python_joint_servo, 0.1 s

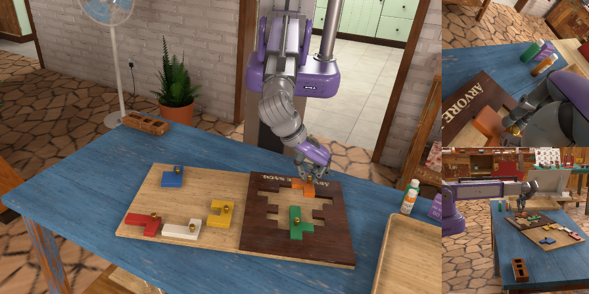R joints 1 87 109 37 -92 -98, 612 96 90, 0 0 -100, -10 99 0, 6, tips 15 35 122, 24 53 121, 6 58 123, -8 29 64, -17 31 56. Torso joints 624. Camera 1398 -34 661, -83 -11 -54, -15 99 3
arm.servo_j([0.025, 1.514, 0.109, 0.642, -1.604, -1.705])
arm.gripper.move(0.006)
arm.move_thumb(0.015, 0.035, 0.122)
arm.move_index(0.024, 0.053, 0.121)
arm.move_middle(0.006, 0.058, 0.123)
arm.move_ring(-0.008, 0.029, 0.064)
arm.move_little(-0.017, 0.031, 0.056)
torso.move(0.624)

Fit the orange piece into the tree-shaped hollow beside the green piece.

arm.servo_j([0.028, 1.516, 0.112, 0.642, -1.608, -1.706])
arm.gripper.move(0.000)
arm.move_thumb(0.014, 0.043, 0.119)
arm.move_index(0.023, 0.051, 0.121)
arm.move_middle(0.005, 0.052, 0.121)
arm.move_ring(-0.008, 0.029, 0.063)
arm.move_little(-0.017, 0.031, 0.057)
